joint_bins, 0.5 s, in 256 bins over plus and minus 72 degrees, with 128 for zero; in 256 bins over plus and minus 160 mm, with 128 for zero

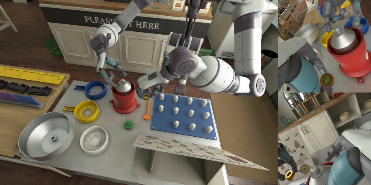R joints 8 44 8 122 -102 45 -144, 571 -257 197, 11 86 -50, 99 -13 0, 50, tips 22 9 153, 22 103 155, 8 54 92. L joints 63 24 -50 114 49 -80 4, 607 -84 182, 1 0 -100, -50 87 -1, 16, tips 22 -32 153, 23 -81 155, 9 -55 79. Torso joints 486. Camera 1017 26 712, -60 -22 -77, -37 93 3

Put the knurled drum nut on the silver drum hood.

130 126 123 128 122 127 131 102 128 129 128 128 127 129 128 128 128 141 110 124 126 124 114 142 2 128 128 128 128 128 128 128 128 128 128
